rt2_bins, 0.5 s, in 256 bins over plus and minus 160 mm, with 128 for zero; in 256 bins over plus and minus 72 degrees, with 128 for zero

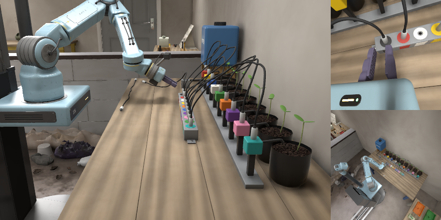R 561 98 81, 85 -4 -52, -5 -100 0, 19. Base. Camera 529 -1087 359, 0 95 -31, 100 0 -1

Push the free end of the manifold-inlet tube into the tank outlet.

0 98 182 140 130 159 108 186 128 128 128
